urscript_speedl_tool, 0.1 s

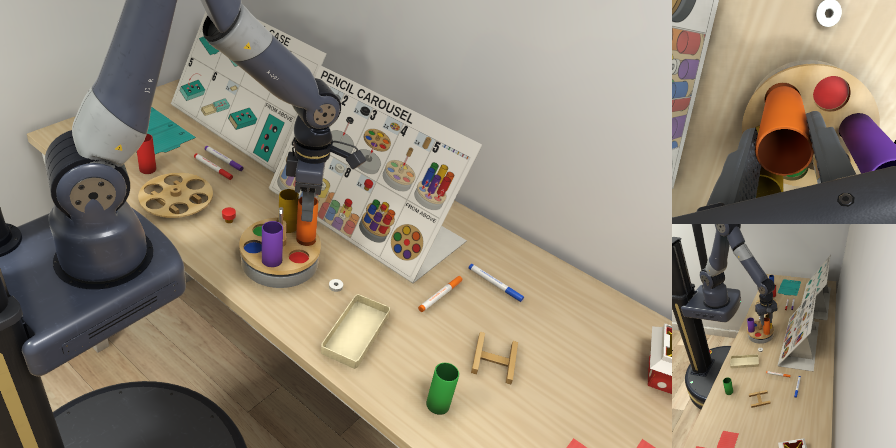R 3 777 995, -1 100 -1, -7 -1 -100, 38. Base. Camera 907, 5 63 77, 100 -7 0

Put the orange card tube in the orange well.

speedl(in_tool([-0.004, -0.001, 0.023, 0.00, 0.00, 0.00]), a=5)
rq_move(173)
set_base([0.000, 0.000, 0.00])
